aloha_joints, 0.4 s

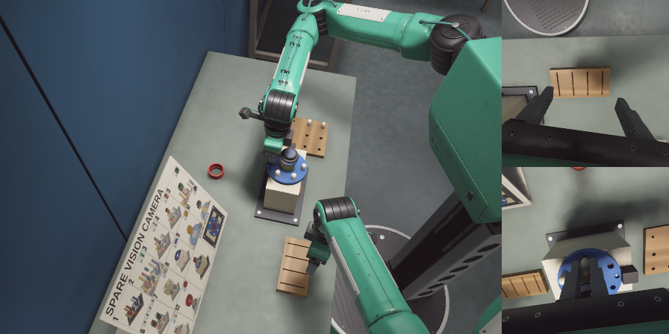R joints 64 53 -76 117 73 -90 -93, 494 -238 189, 0 0 -100, -42 -91 0, 13. L joints 91 27 -111 117 -100 71 -125, 452 62 177, 1 0 -100, 60 80 0, 90. Torso joints 802. Base. Camera 724 382 1115, -14 -54 -83, -98 21 3
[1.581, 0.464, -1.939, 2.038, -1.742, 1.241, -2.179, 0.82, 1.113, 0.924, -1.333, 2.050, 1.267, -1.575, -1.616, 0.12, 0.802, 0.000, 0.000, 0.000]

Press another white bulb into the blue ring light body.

[1.582, 0.464, -1.939, 2.038, -1.742, 1.241, -2.179, 0.82, 1.096, 0.914, -1.346, 2.037, 1.244, -1.564, -1.617, 0.00, 0.802, 0.000, 0.000, 0.000]
